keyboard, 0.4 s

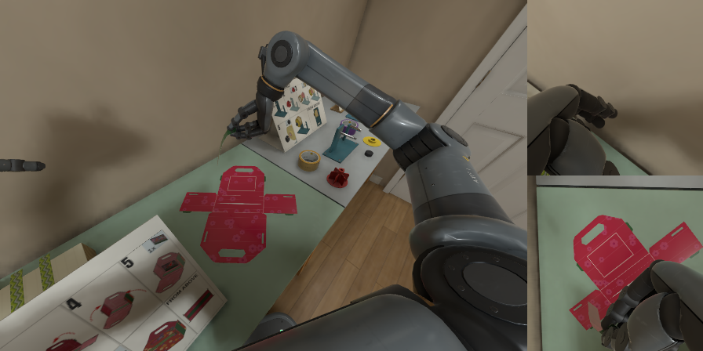R -82 262 437, -89 44 -11, 42 89 17, 0, tips 16 40 123, 24 53 124, 6 53 125, -14 43 56. L -452 219 214, 10 72 69, 97 -23 11, 96, tips 17 13 122, 29 -106 123, 6 -107 125, -18 -107 121. Base. Head -16 46. Camera 565, 0 72 70, 100 0 0

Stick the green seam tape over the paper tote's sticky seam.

R> d1 B 9 0 -5.9
